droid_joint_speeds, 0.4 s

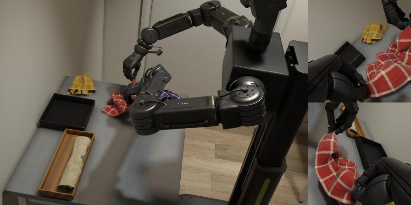R joints 59 71 -80 100 101 -39 -34, 480 -287 109, -4 5 -100, 63 78 2, 0, tips 14 38 102, 17 48 105, 3 45 104, -10 42 102, -23 44 92. L joints 69 4 -98 98 29 -81 96, 447 -128 111, 1 -7 -100, -99 14 -2, 0, tips 13 -39 102, 17 -49 105, 3 -46 104, -11 -43 102, -23 -46 92. Torso joints 762. Base. Camera 286 1093 1111, 5 -78 -63, -98 -15 11

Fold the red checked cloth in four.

[0.14, 0.01, -0.02, 0.44, -0.97, -0.05, 1.50, 1.00, 0.000, 0.000, 0.000, 0.000, 0.000, 0.000, 0.000, 0.000, 0.000, 0.000, 0.000, 0.000, 0.000, 0.000, 0.000, 0.35, 0.24, -0.12, 0.31, 0.23, 0.02, 0.19, 1.00, 0.000, 0.000, 0.000, 0.000, 0.000, 0.000, 0.000, 0.000, 0.000, 0.000, 0.000, 0.000, 0.000, 0.000, 0.000, 0.000, 0.000, 0.000, 0.000]
